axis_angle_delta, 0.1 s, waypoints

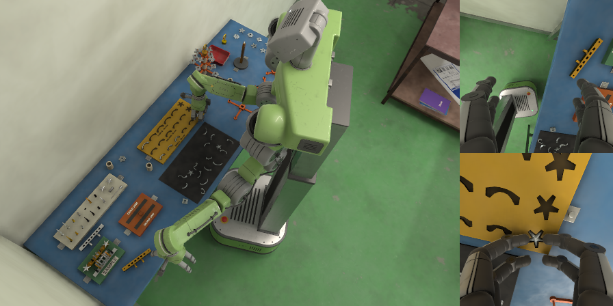R 376 -182 8, -6 1 -100, -4 -100 0, 18, tips 19 -17 131, 18 17 131, -18 16 131, -18 -17 131. L 297 532 129, 0 0 -100, 98 -18 0, 126, tips 18 74 147, 18 -74 147, -18 -74 147, -18 74 147. Base. Camera 150 791 1505, 2 -47 -88, -97 -21 9

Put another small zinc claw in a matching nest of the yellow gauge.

right position: 0.0 0.0 0.0; rotation: 0.31 0.36 0.88 0.4; gripper: 1.7; thumb: 0.0 0.1 0.0; index: 0.0 -0.1 0.0; middle: 0.0 -0.1 0.0; ring: 0.0 0.0 -0.1
left position: 0.0 0.0 0.0
base: 0.0 0.0 0.0
